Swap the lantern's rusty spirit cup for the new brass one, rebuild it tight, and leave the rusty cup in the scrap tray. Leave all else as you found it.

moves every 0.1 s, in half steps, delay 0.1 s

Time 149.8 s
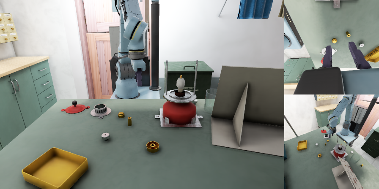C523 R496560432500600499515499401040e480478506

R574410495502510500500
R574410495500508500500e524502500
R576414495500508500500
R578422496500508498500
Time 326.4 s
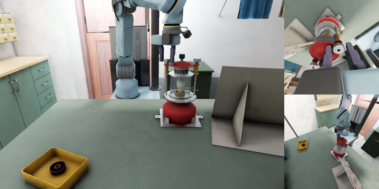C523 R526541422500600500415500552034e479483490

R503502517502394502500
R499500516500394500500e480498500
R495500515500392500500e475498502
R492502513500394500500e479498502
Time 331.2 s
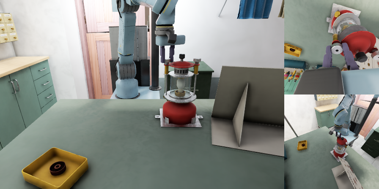C523 R520541423500600500593500537025e483481497

R499498496500468500510
R499498492500434500509
R502500488500414500500
R508502489500402500500
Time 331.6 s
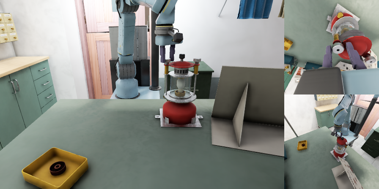C523 R520541422500600500576500565034e483481496

R510502492500398502500
R513500494500394502500
R517500497500394500500e489508482
R516500501500394500500
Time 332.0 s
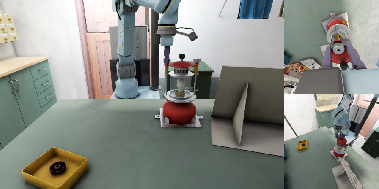C523 R522541420500600500508500600034e482482493

R513500504500396502500
R515500507500394502500
R513500508500394502500
R508500512500396502500
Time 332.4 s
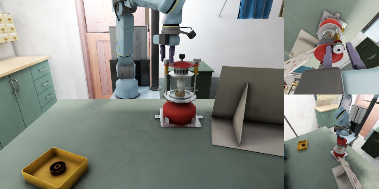C523 R525541421500600500434500575034e480483490

R508500514500394502500
R505500515500394502500e482500497
R503502515502396502500
R498500514502396500500
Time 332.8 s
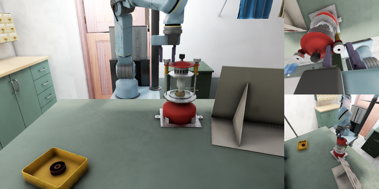C523 R527541424500600500400500504034e477483490

R495500515500398500500
R493500515500400502500
R492500511500398502500
R488502508500398500500e476500500
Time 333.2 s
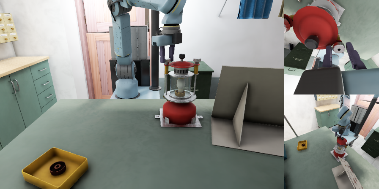C523 R526541427500600500426500432034e474483491

R486500508500400500500e474502497
R487500506500400502500e476502496
R487500502500398502500
R484500499500398500500
